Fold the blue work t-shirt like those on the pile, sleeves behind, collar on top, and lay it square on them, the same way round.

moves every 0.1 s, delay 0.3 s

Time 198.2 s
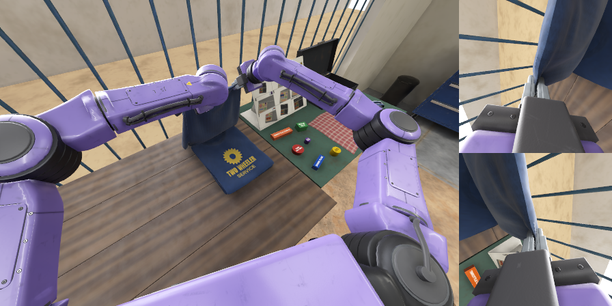C552 R507586405455564562462424552007e592566315 L465586374455564562538577448008e426546285 E485552

R512516483 L512516483
R511516484 L511516484
R511517484 L511516484
R511517485 L511517485e504503502
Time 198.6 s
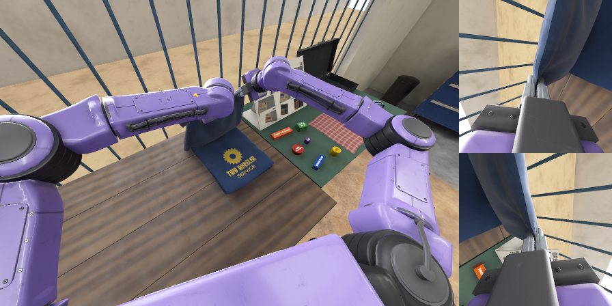C552 R511591399455565561462424552007e599568312 L469592369455564562538577448008e426546285 E485552

R510516486 L510516486
R509515487 L509515487
R507512490 L507512490
R505510491 L505510491
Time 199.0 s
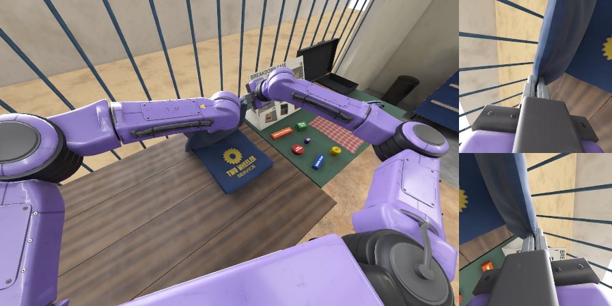C552 R514597394455564561462424552007e604570308 L472597364455564562538577448008e427546286 E485552

R503507494 L504507494
R502505496 L502505496
hold
R501501499
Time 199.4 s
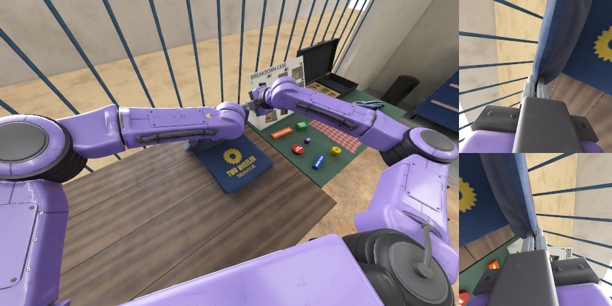C552 R517601390455565561462424552007e608571305 L475602360454564562538577448008e429547286 E485552

hold
hold
hold
hold
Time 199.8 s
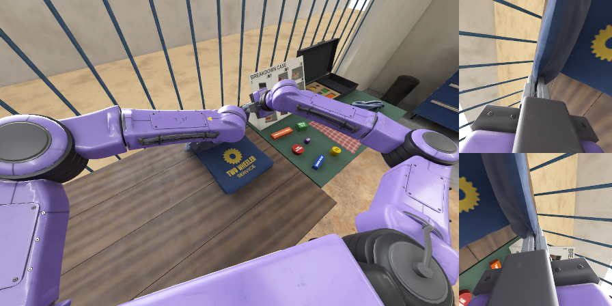C552 R517603390455565561462424552007e608571304 L475603359455564562538577448008e429547286 E485552

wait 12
R501501499 L501501498
R502502497 L502503497
R504505495 L504506494
R505508492e507506494 L506508492
R508513489 L508512489
R510516486501500500500 L510515486e506504502
R511519484 L512519483e507505503
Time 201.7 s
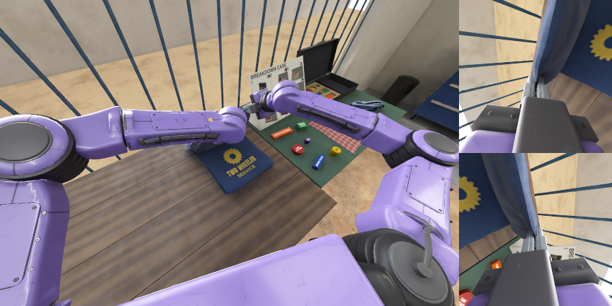C552 R518603389455565561462424552007e610572303 L476604358455564562538577448008e430547286 E485552

R513521482 L513521481e509506503
R513522481 L513522481e511505503
R514522481 L513522481e512505503
R514522481 L514522481
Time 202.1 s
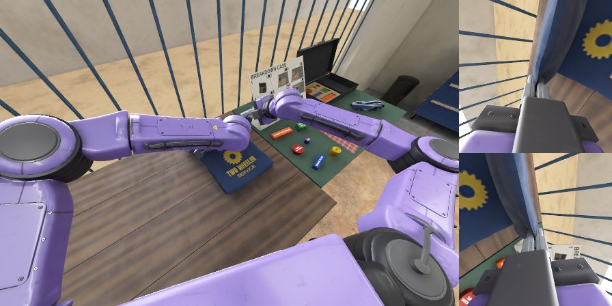C552 R521609385455564562462423552007e613574299 L479609354455564562538577448008e432548287 E485552

R514523481 L514522481
R513523480500499500500 L514523480
R513523481 L513523480
R514523481 L513523480e515509503
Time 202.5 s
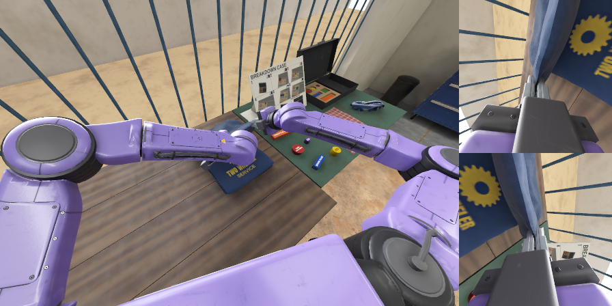C552 R526616379455564562462423552007e618575293 L484616348454564562538577448008e436549288 E485552

R514523481 L513523481
R514523481 L514524481
R513524481 L514523482
R513524481 L514524481
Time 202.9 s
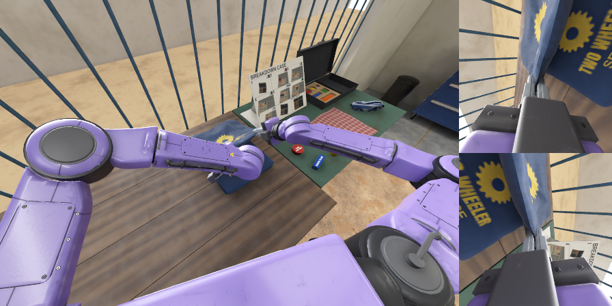C552 R530624372454564562462423551007e622576287 L488624341454564562538577448008e441552289 E485552

R514523482 L513523481e516512502
R513523481 L513523481e513517503
R513523482 L513523481e509523504
R514523481 L514523481e508530505
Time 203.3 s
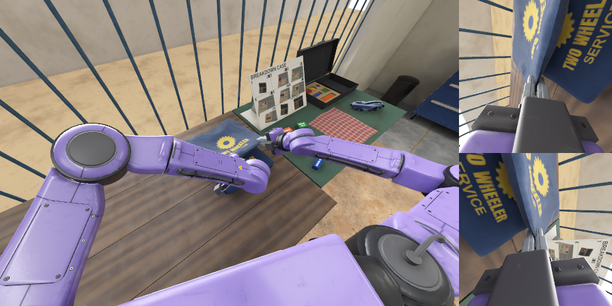C552 R534630367454564562462423551007e624577283 L492630336454564562538577448008e445553289 E485552

R514522481 L514522481e508530504
R514520481 L514520481e507530503
R512518481 L513518482e507528502
R511515483 L511515484e504527502
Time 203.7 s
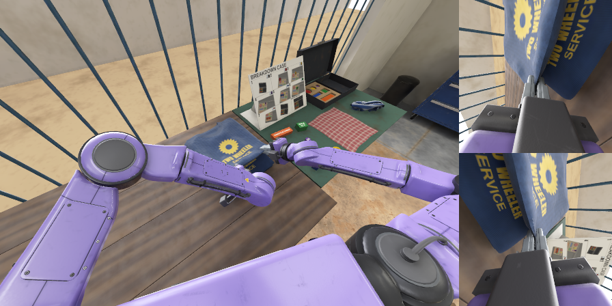C552 R539639361454564562462423551007e627576276 L497639329454564562538577448008e450562291 E485552

R509513487 L509512487e503523501
R506509491 L506509490e502517500
R504507494 L504506493e500513500
hold
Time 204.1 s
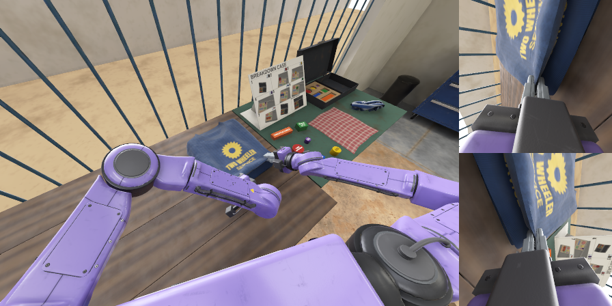C552 R543644355454564562462423551007e628576272 L501644324454564562538577448008e451569291 E485552

L501501498
hold
R500500499
hold
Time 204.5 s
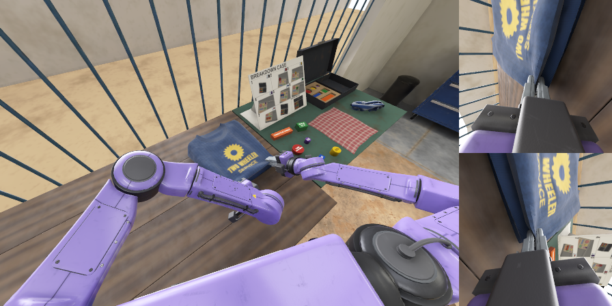C552 R545646353454564562462423551007e628576270 L502646322454564562538577448008e452574291 E485552

hold
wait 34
R500500500500500500517 L500500500500500500516
hold
hold
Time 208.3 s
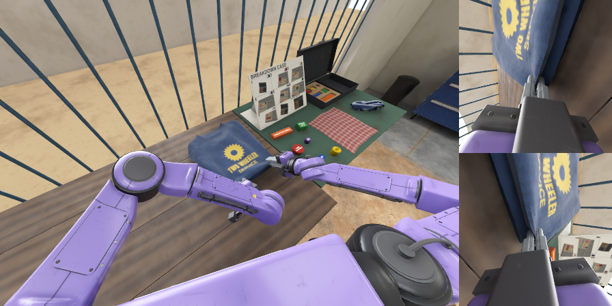C552 R545646353454564562462423551007e628576270 L502646322454564562538577448008e452574291 E485552

hold
hold
hold
hold
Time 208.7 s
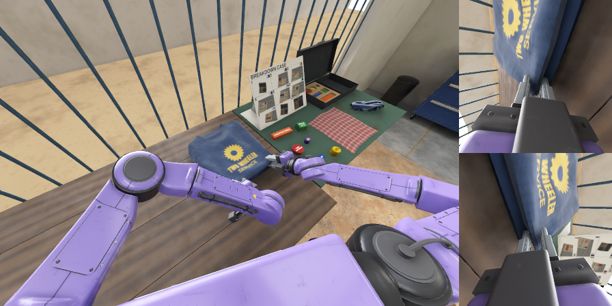C552 R545646353454564562462423551023e628576271 L502646322454564562538577449023e452574292 E485552

hold
R500501500 L500501500
R502501498 L502500498
R503500496 L504500496
R506498491 L507498491
R509496486499501499500 L510496487e505503499
R511493484 L511493484499500499500e505507499
R510490484 L511490485e502506500
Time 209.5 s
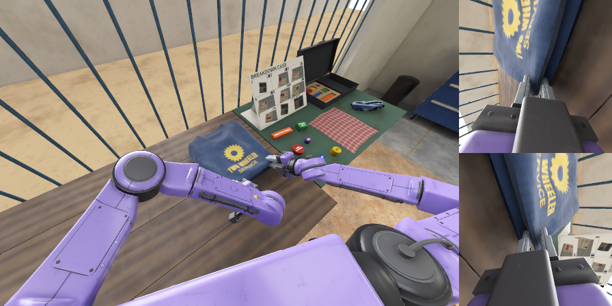C552 R545646352454564562462423551023e629575269 L503646321454564562538577448023e453574291 E485552

R509489487498500498500e502487482 L509489487497500498500
R508489488495500497500e502489485 L508488489496500496500
R508487489493500495500e501487489 L508487490494500495500
R507486490493500495500 L507486490493500495500
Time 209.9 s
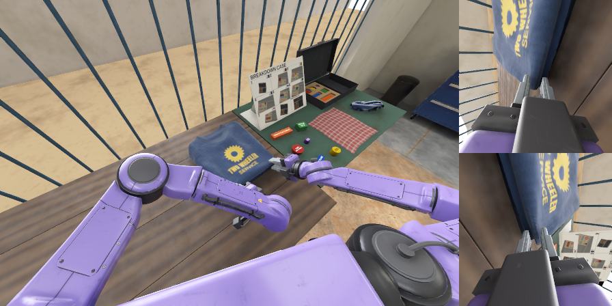C552 R548644347455565562462424552024e630573264 L506644316455565561538576448024e454575291 E485552

R505484490493500495500 L506484491493500495500
R505482491493500495500 L505482492493500495500
R504481493493500495500 L504481493493500495500
R503481495493499495500 L503482494494500495500
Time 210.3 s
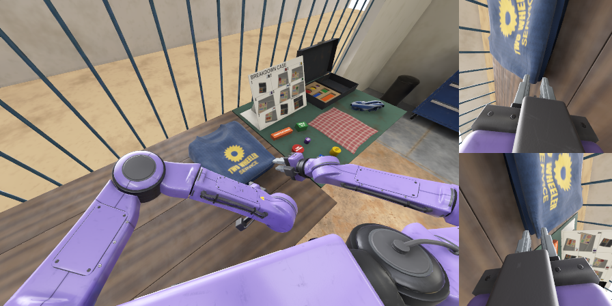C552 R551639343459572557458430558024e630569258 L509639312459572556542570442024e453573291 E485552

R502484497495499496500 L502484497495500496500
R501488498496499497500 L501489498
L501493499498500499500
hold
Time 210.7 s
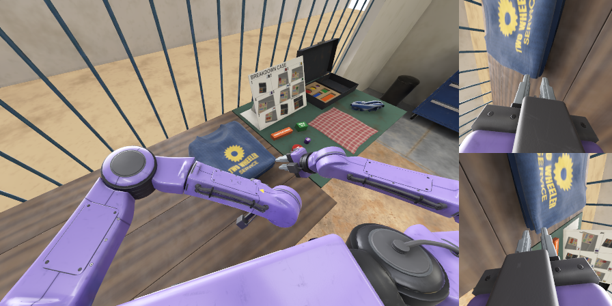C552 R552634342463577551454436562024e630568257 L510634311463577552546564438024e451571291 E485552

L500499500
hold
hold
hold
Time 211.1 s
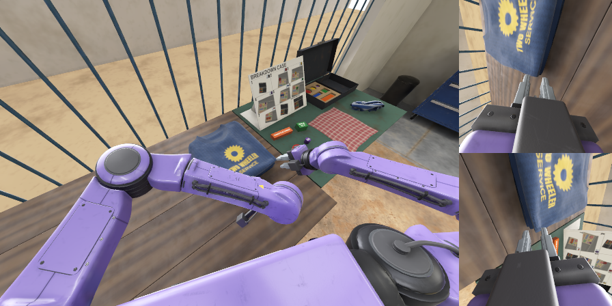C552 R553632341464579549453439563024e630567257 L511631310464579550547561436024e449569291 E485552

R500499500500501500540 L498499500500499499540
R500499500500501500540 L497498500500498498540
R499498501500500500540 L494496500500497496540
R499497501499500499530 L491494500501496495531
R499496501 L487492500501495492500
R499495501 L483490499501494490500
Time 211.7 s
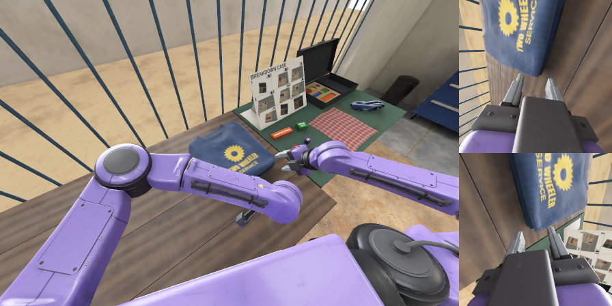C552 R553631341464579549453439564064e630567257 L510631310464579549548561437062e449569292 E485552

R499493502498501499500 L479488500501492488500
R499492502498501498500 L476487500502490486500
R499491503497501498500 L472485501502488484500e454498496
R499491503497500498500e498501509 L470485502502487482500e447504494
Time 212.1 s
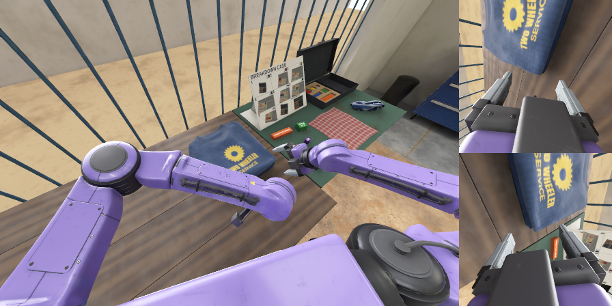C552 R552630341465580549453440564094e630568257 L507629310468581548555558440093e443567292 E485552

R499490503497500498500 L468485503502487480500
R498489503497500497500 L468486504502487480500
R498490503497501497500 L469488505502486480500
R498489503497501498500 L470488506502486480500e449512480
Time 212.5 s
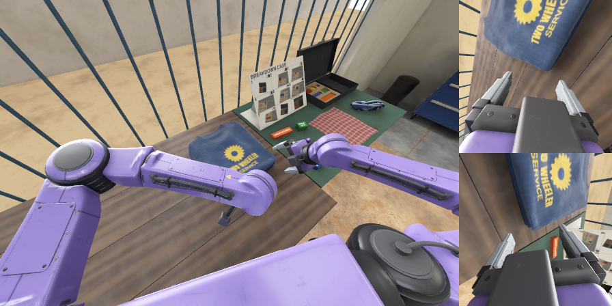C552 R552627342467582546452443567094e630568260 L497624311478586547573546450093e424567290 E485552

R499490504497501498500 L471489508502486480500e450516477
R499490504497501498500 L472491509503486480500e452519475
R498490504496500498500 L473493511503486480500e457519473
R498490504496500498500e498503512 L474494513503486480500e460521471
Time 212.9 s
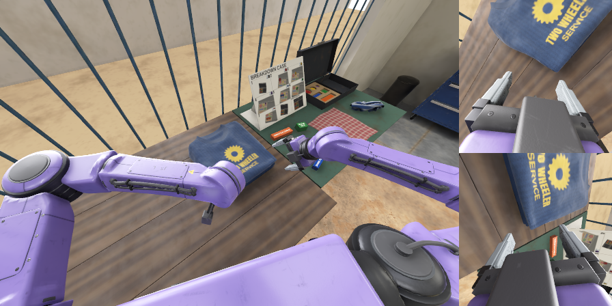C552 R552625343469584544451446569094e630569262 L489621312489588546587531462093e411569286 E485552

R498490504497500498500 L476495515502486480500e463522470
R499490504497500497500 L477496516502487480500
R498490504497500497500 L479499518500488479500
R498490505497500498500 L481500519499490478500
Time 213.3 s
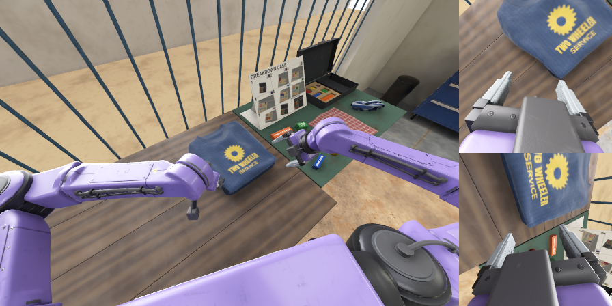C552 R551620345471587540450451571094e629570267 L479617316504587548597507479093e393577275 E485552

R498490505497500498500 L482502520497492477500
R498490505497500498500 L483502520496493477500e478521467
R498490505497500498500 L483504521496493477500
R498490505497500498500 L483504521496493477500
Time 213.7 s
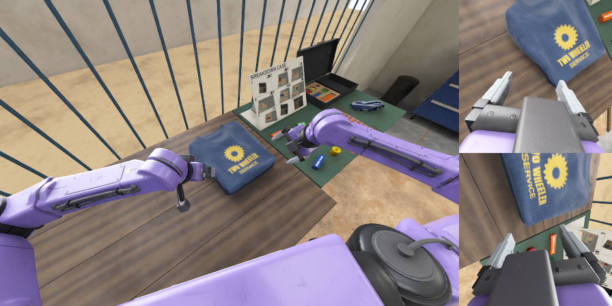C552 R551618346474589538449454573094e628571270 L473617321516585550599487491093e385582268 E485552

R498491505497500497500 L483506522497493477500
R498490505497500497500 L483507522497493477500
R498491505496500497500 L483508523497493477500
R498490505 L482509523496493476500e494515479
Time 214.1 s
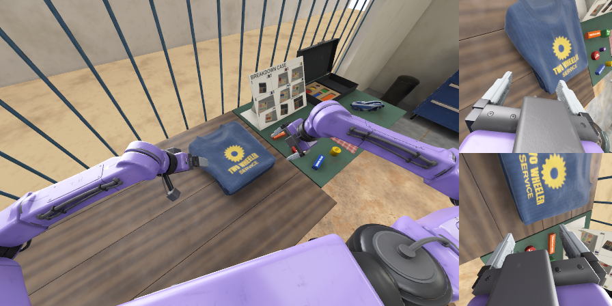C552 R550615348476591535448458574094e627572274 L467618328534581548592462500093e379588258 E485552

R498491505496500498500 L482510523496493476500e496516481
R498491505497500498500 L482512523496493476500e498517483
R498491505497500497500 L481513524496493477500e500516487
R498491505497500497500 L480514525497493477500
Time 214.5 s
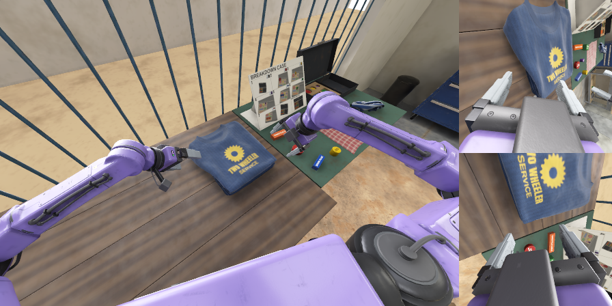C552 R550612349478593531447462576094e625573279 L462620335550572548579440508093e376592250 E485552

R498491506497500497500 L479515525497493477500
R498491506496500498500 L480516524497493477500
R498492506497500498500 L480516523498494479500
R498492505497500498500 L481517522499495481500
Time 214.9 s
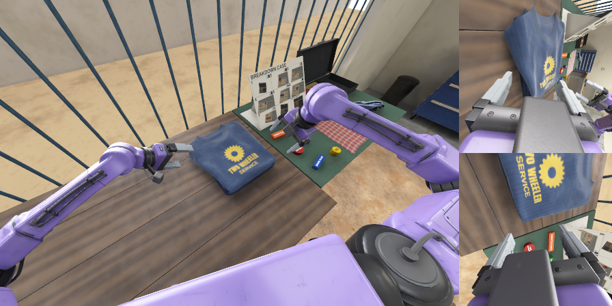C552 R549609351481594528446466577094e623574284 L456624343564559549560422517093e375598245 E485552

R498494504 L482519520503497484500
R498494504498500498500 L485522517505498486500
R499496503498500499500 L487523514507499489500e513521500
R499496503498500499500 L489521511506499491500e510515502
